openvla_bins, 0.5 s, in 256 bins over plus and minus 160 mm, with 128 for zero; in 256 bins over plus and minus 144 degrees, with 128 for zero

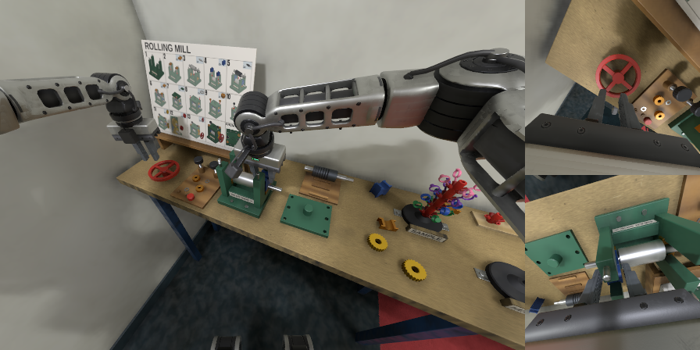R 4 2 491, 10 53 84, -92 -28 28, 37. L -363 -60 566, 0 72 69, 100 -1 0, 24. Base. Camera 1292, 0 -72 -70

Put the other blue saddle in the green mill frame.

144 96 97 128 130 130 102 128 128 128 128 128 128 55 128 128 128
